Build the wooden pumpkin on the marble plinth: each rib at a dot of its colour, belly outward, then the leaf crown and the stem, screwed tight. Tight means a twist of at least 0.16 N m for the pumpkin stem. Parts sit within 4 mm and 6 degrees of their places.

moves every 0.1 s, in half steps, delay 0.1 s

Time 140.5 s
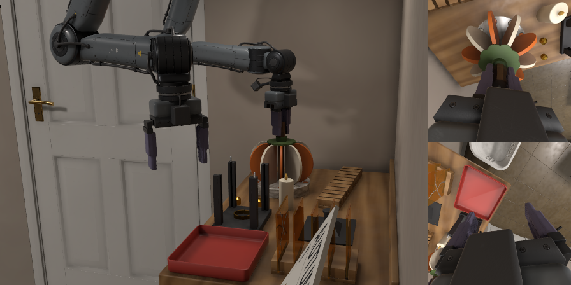C513 R478572493500600500406500465094e416512551 L546586623500600500420500440027e463520654

L501500499499602499500
L501500499499600499500
L501500499501600499500
L501500499501600499500
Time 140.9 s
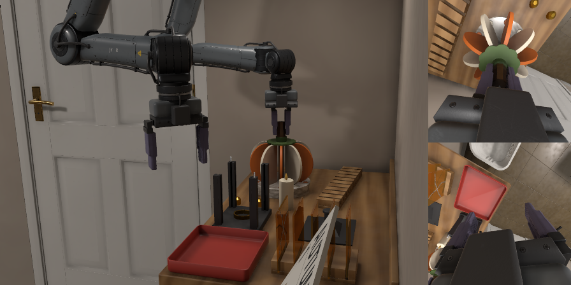C513 R478571493500600500406500465094e416512551 L546586623500600500401500515027e466521650

L501500499500600500500
L501500499500600500500e509506483
L501500499500602500500e503502494
L500498500500602500500e501500499
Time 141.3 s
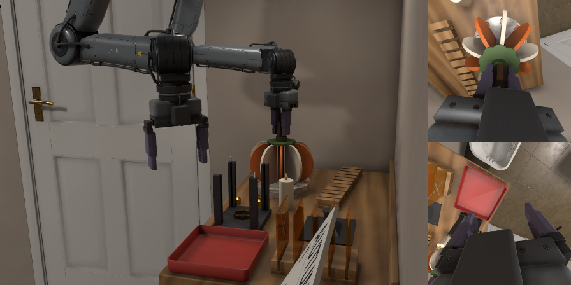C513 R478572492500600500406500465094e415512551 L546586623500600500441500581027e469522647

L500498500500602500500e501500501
L500498500500600500500e497502497
L500498500500600500500e497502497
L500498500500602500500e500502497
